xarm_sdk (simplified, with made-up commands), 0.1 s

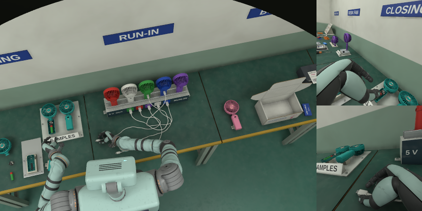R 434 91 15, -2 82 -58, 100 2 -1, 11, tips 12 23 104, 12 56 105, 5 36 62. L 402 310 277, 78 -25 -58, -29 -96 1, 11, tips 13 -23 104, 13 -56 106, 5 -36 62. Base. Camera -224 -93 1894, 39 -11 -91, -22 -97 2
right.set_servo_cartesian([433.7, 90.5, 15.2, -178.6, -54.9, 90.0])
right.set_gripper_position(111)
right.move_thumb(12.3, 22.8, 104.1)
right.move_index(12.5, 55.5, 105.0)
right.move_middle(5.1, 36.4, 62.1)
left.set_servo_cartesian([402.2, 310.0, 276.7, 178.8, -54.4, -16.2])
left.set_gripper_position(116)
left.move_thumb(12.7, -22.7, 104.4)
left.move_index(12.7, -56.2, 105.8)
left.move_middle(5.4, -36.5, 62.4)
base.move(0.0, 0.0, 0.0)

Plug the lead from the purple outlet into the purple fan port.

right.set_servo_cartesian([433.8, 92.3, 10.6, -178.8, -54.8, 90.1])
right.set_gripper_position(117)
right.move_thumb(12.4, 22.6, 104.1)
right.move_index(12.2, 55.7, 104.9)
right.move_middle(5.1, 36.5, 62.4)
left.set_servo_cartesian([402.4, 310.0, 276.7, 178.8, -54.5, -16.2])
left.set_gripper_position(117)
left.move_thumb(12.5, -23.0, 104.5)
left.move_index(12.6, -55.8, 105.0)
left.move_middle(5.4, -36.6, 62.6)
